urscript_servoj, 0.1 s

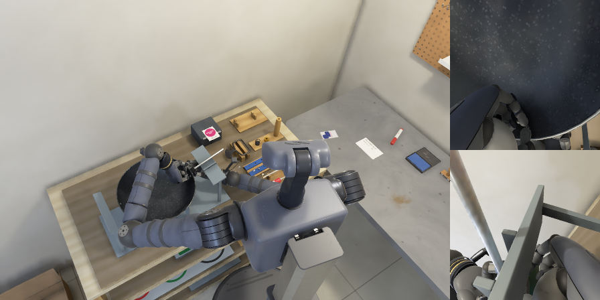R joints 27 -2 -53 60 164 -36 -34, 496 212 178, -27 87 42, 95 31 -4, 0, tips 18 36 106, 19 53 107, 7 45 63, -10 43 56, -22 42 51. L joints 38 52 -34 102 91 -94 165, 488 212 181, 29 -82 -50, 57 -27 77, 0, tips 17 -35 106, 19 -54 108, 7 -44 70, -10 -40 61, -21 -39 56. Torso joints 729. Base. Camera -417 386 1478, 58 -22 -78, -33 -94 2
servoj([0.4776, -0.0388, -0.9246, 1.0416, 2.8569, -0.6271, -0.5942]) # right
rq_move(255) # right
set_thumb([0.018, 0.036, 0.106]) # right
set_index([0.019, 0.053, 0.107]) # right
set_middle([0.007, 0.045, 0.063]) # right
set_ring([-0.010, 0.043, 0.056]) # right
set_little([-0.022, 0.042, 0.051]) # right
servoj([0.6675, 0.9046, -0.5976, 1.7881, 1.5929, -1.6482, 2.8713]) # left
rq_move(255) # left
set_thumb([0.017, -0.035, 0.106]) # left
set_index([0.019, -0.054, 0.108]) # left
set_middle([0.007, -0.044, 0.070]) # left
set_ring([-0.010, -0.040, 0.061]) # left
set_little([-0.021, -0.039, 0.056]) # left
set_torso([0.729])
set_base([0.000, 0.000, 0.0000])

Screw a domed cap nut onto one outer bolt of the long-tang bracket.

servoj([0.4770, -0.0374, -0.9259, 1.0479, 2.8562, -0.6218, -0.5934]) # right
rq_move(254) # right
set_thumb([0.019, 0.040, 0.104]) # right
set_index([0.020, 0.049, 0.105]) # right
set_ring([-0.010, 0.043, 0.055]) # right
set_little([-0.021, 0.042, 0.052]) # right
servoj([0.6594, 0.9147, -0.6006, 1.8198, 1.5553, -1.6265, 2.8398]) # left
set_thumb([0.018, -0.039, 0.105]) # left
set_index([0.020, -0.050, 0.106]) # left
set_middle([0.007, -0.044, 0.067]) # left
set_ring([-0.010, -0.041, 0.060]) # left
set_little([-0.021, -0.040, 0.055]) # left
set_base([0.000, 0.000, 0.0001])
